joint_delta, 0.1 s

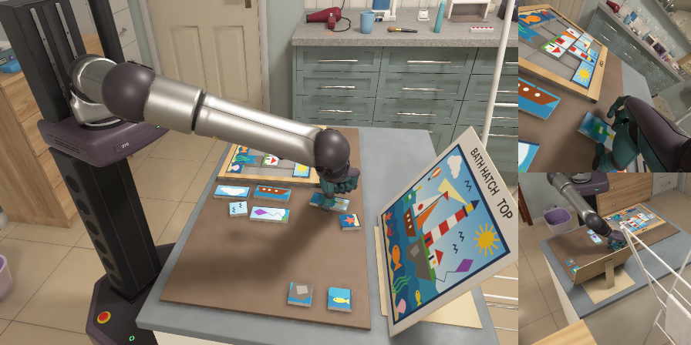R joints 21 78 58 59 -22 62 -86, 636 146 21, 0 0 -100, -15 99 0, 32, tips 15 14 109, 16 79 109, 7 44 74, -10 40 66, -21 39 60. Torso joints 718. Camera 883 -477 579, -48 66 -58, 83 55 -5

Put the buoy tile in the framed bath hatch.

R496515495496495493487496t501504497i501496498m500500500r500500499l501500500
